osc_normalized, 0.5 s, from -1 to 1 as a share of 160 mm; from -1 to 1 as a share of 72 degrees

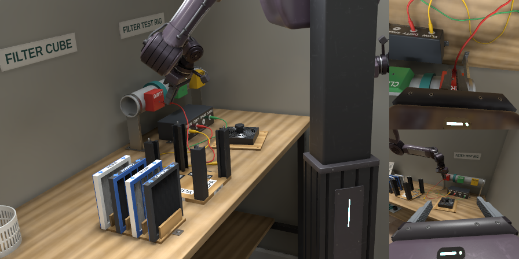R 324 -209 1045, 33 94 -7, 93 -32 17, 110. L 423 381 981, 31 39 -86, -79 62 0, 11. Base. Camera -1189 544 1425, 93 -14 -33, -18 -98 -8

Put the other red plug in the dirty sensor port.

[0.000, 0.000, 0.000, 0.000, 0.000, 0.000, -1.00, 0.036, 0.052, -0.001, 0.000, 0.000, 0.000, 0.99, 0.000, 0.000, 0.000]
